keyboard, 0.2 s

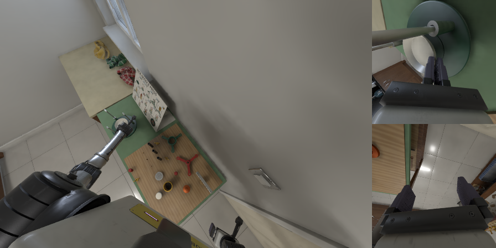R 172 757 -269, 0 100 0, 89 0 -46, 94. L -467 896 330, -44 82 37, 62 57 -54, 5. Base. Head 27 68. Camera 960, 0 93 38, 100 0 0

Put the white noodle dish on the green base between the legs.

L> a1 f11 x5
